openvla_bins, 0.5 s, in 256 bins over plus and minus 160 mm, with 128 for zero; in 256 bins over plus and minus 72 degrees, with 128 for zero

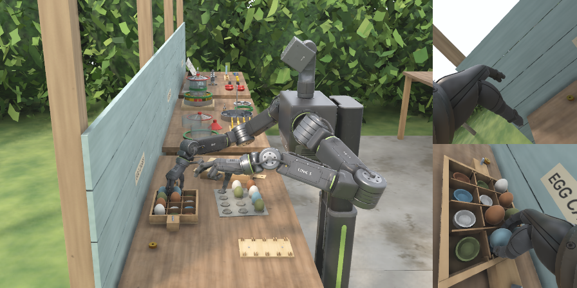R -176 207 2003, -1 95 32, -68 23 -70, 35, tips 13 15 104, 20 63 105, 5 63 105, -9 36 47, -18 35 43. L -19 119 1414, -58 76 30, 81 57 13, 81, tips 13 11 103, 20 -89 104, 5 -90 105, -8 -34 56, -18 -32 50. Base. Camera 882, 0 -95 -32

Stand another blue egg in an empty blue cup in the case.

128 125 127 128 128 128 123 128 116 130 129 135 129 128 135 130 128 128 128 128 128 128 128 128 128 128 128 128 255 128 128 128 128 128 128 128 128 128 128 128 128 128 128 128 128 128 128
